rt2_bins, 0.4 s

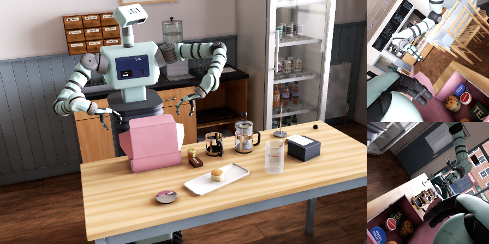R 464 -175 226, 11 30 -95, -8 95 29, 51, tips 13 8 105, 18 71 105, 3 71 106. L 475 183 235, 9 -29 -95, 3 96 -29, 51, tips 13 -8 104, 18 -71 105, 4 -71 105. Base. Camera 2155 -265 897, -90 23 -38, 27 96 -6

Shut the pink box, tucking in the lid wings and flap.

0 159 131 150 125 164 87 94 128 128 128 128 128 128 128 128 128 167 121 150 130 168 171 94 128 128 128 128 128 128 128 128 128 128 128 128
